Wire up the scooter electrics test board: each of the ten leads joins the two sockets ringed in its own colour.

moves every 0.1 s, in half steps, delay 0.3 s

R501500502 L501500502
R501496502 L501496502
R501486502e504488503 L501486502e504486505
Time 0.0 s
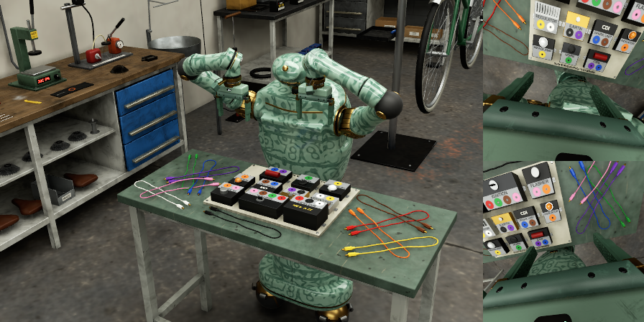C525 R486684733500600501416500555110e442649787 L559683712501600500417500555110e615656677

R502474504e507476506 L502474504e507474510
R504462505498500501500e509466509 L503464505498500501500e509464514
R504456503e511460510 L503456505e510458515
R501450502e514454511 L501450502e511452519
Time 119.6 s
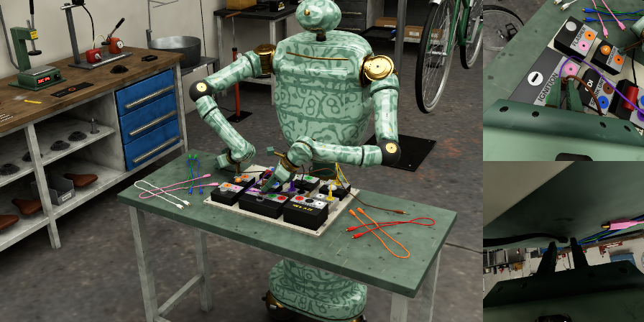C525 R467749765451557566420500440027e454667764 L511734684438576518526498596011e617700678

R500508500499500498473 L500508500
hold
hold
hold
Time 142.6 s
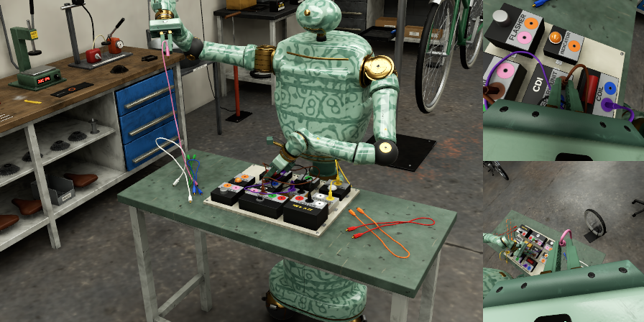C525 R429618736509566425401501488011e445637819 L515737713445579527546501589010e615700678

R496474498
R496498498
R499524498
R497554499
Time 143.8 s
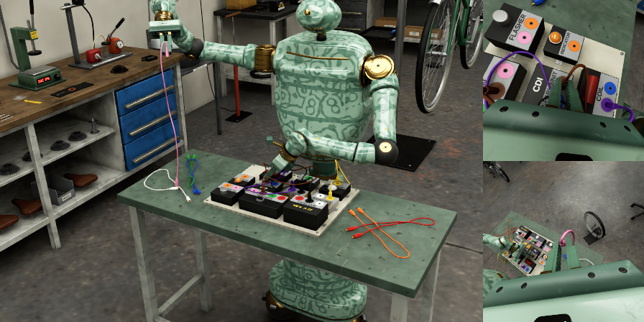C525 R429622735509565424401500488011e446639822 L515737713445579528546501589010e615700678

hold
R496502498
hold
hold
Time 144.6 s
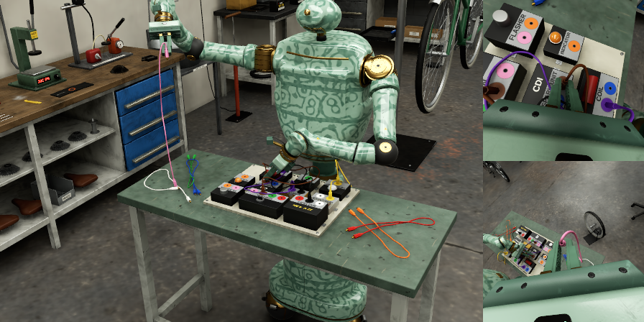C525 R429622735509565424401500488011e446639822 L515737713445579528546501589010e615700678

hold
hold
L503510501
L501500502
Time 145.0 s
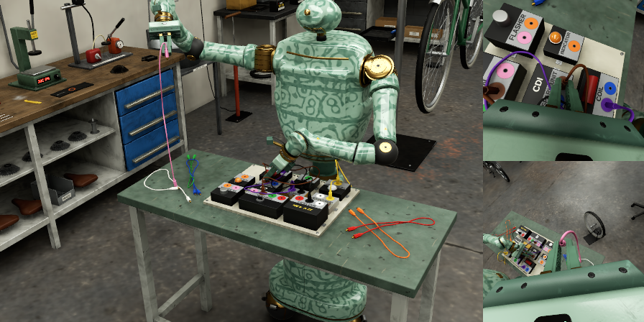C525 R429622735509565424401500488011e446639822 L515737713445579528546501589010e615700678

L499496503
L497496502
L497498502
L498502501
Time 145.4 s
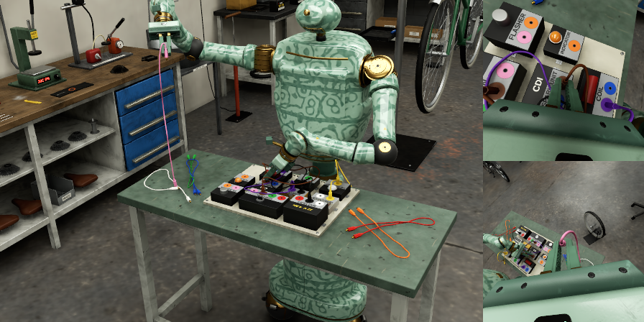C525 R428622735509565424401500488011e446639822 L515737713447580527545500589010e614699677

L500506500
R500500500 L500508500
L501510502
L503514501
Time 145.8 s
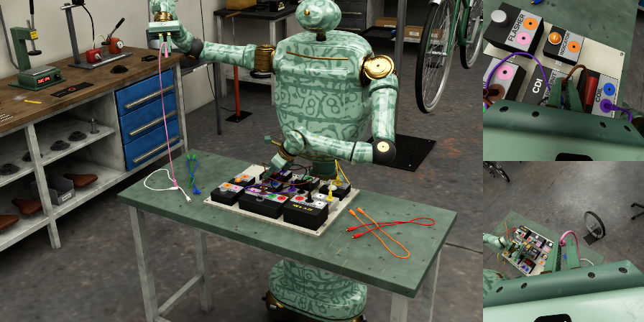C525 R428622735509565424401500488011e446639821 L515737713447580527546500589010e613699677

hold
L500510500
hold
hold
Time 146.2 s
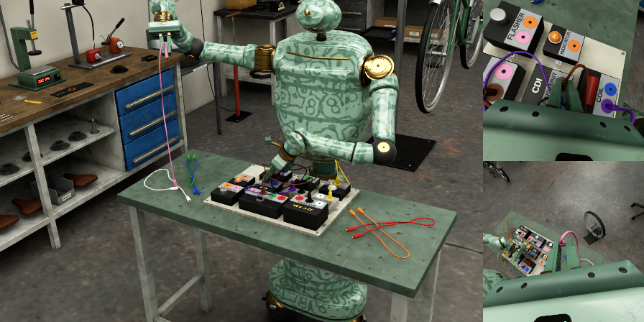C525 R428622735509565424401500488011e446639821 L515738713447580527546500589010e613700678

L500516500
L500522500
L500524500
L500522500
L500524500
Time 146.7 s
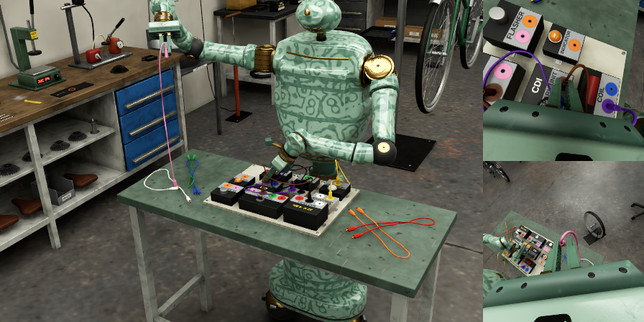C525 R428622735509565424401500488011e446639821 L515739713447580527546500589010e613700678

hold
hold
hold
L500516500
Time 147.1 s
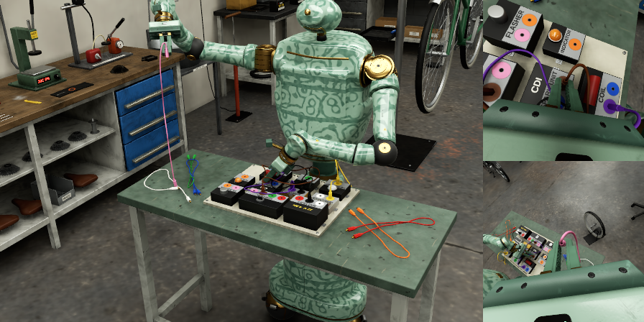C525 R429622735509565424401500488011e446639822 L515740713445579528546500589010e614701679

L500510500
L500504500
L500500500
hold
hold
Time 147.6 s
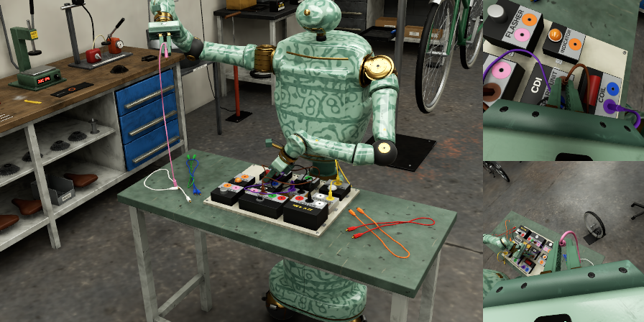C525 R428622735509565424401500488011e446639822 L515740713446580528546500589010e614700678

L500500500500500500510
hold
hold
hold
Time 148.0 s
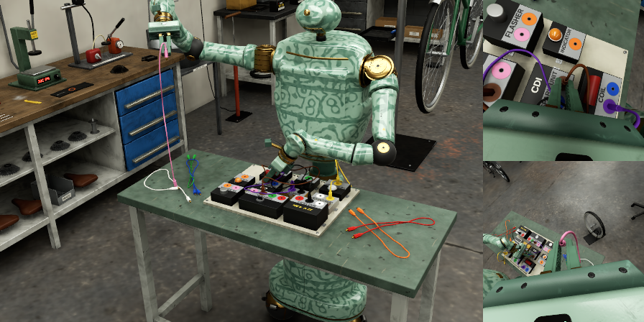C525 R428622735509565424401500488011e446639821 L515740713447580527546500589010e613700678

R504490502 L503490501
R509472506 L506472498
R522458519 L508456495500496500500
R541454533 L508446490503488501500
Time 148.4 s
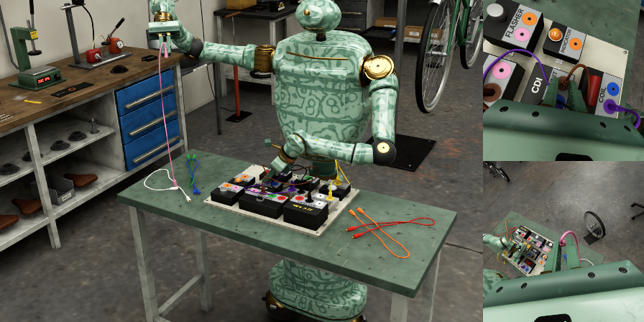C525 R428622735509565424401500488011e446639821 L515740713447580527546500589020e613700678

R555458548 L502442489508480502500
R563466557 L500446488513472501500
R554478546 L499462491510474501500
R527492523 L498482497506486501500
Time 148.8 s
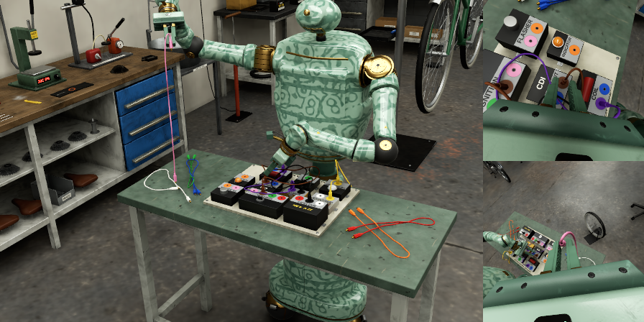C525 R434614740509565424401500488011e446636821 L516730711445580525540499592020e614697675

hold
hold
hold
R503498501
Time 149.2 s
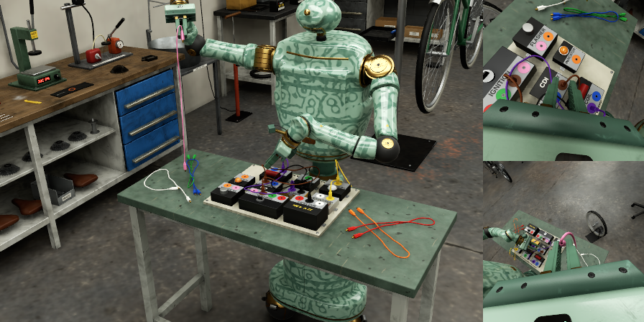C525 R443610747509565424401500488011e447636826 L516723710441578522527493596020e615695674

hold
R504498502
R507496503
hold
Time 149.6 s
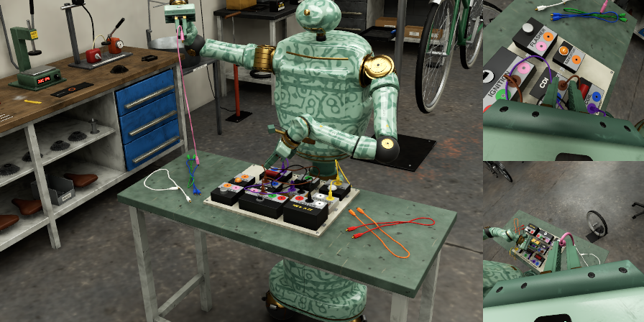C525 R443610747509565424401500488011e447636826 L515724710441578522527493596020e614695674

hold
R500500500
hold
hold
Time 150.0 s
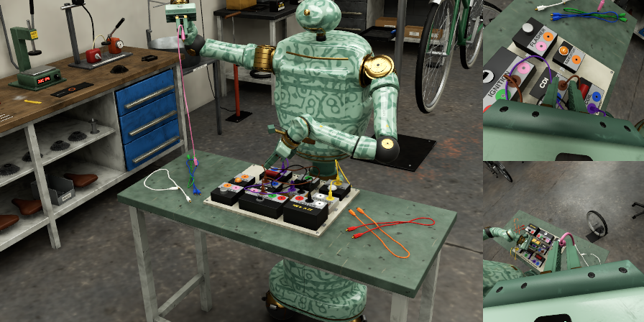C525 R443609747509565424401500488011e447635826 L515724710441578522527493596020e614695674

hold
hold
R526494521 L498480494507486500520
R548490541 L496460486514472503500e502502499
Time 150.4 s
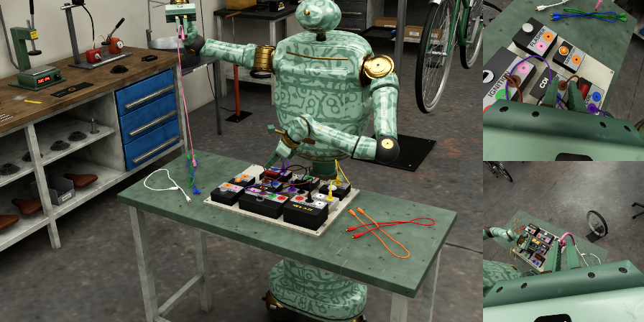C525 R443609747509565424401500488011e447636826 L515724710441578522527493596020e614695674

R556490550 L496450483517464504500
R553492544 L498452482517464504500
R543496537 L496454476518466505500
R538496533 L497456473519466507500
